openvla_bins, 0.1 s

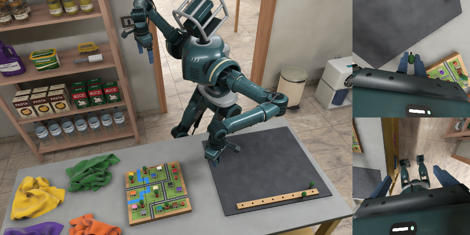R -153 -311 1340, 8 72 69, -51 -56 65, 110. L 176 199 1176, 8 72 69, -62 58 -53, 17. Base. Camera 1090, -8 -72 -69

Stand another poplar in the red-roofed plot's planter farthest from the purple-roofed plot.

128 128 128 128 128 128 255 110 125 133 127 132 133 0 128 128 128
